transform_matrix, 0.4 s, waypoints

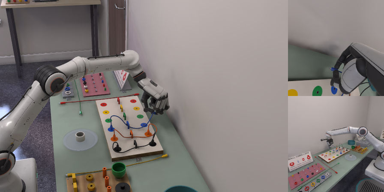R 760 216 58, -9 -20 -98, 86 -50 3, 0, tips 23 53 154, 26 78 157, 9 64 89, -14 61 79, -31 59 72. Base. Camera 301 -1042 1002, 26 81 -53, 96 -28 4
matrix: 0.495 0.865 -0.086 0.760 0.842 -0.502 -0.199 0.216 -0.216 0.026 -0.976 0.058; gripper: 0.000; thumb: 0.023 0.053 0.154; index: 0.026 0.078 0.157; middle: 0.009 0.064 0.089; ring: -0.014 0.061 0.079; little: -0.031 0.059 0.072
base: 0.000 0.000 0.000

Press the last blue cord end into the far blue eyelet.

matrix: 0.173 0.983 -0.059 0.732 0.831 -0.177 -0.528 0.211 -0.529 0.042 -0.847 0.061; thumb: 0.026 0.067 0.147; index: 0.029 0.064 0.149; middle: 0.009 0.063 0.090
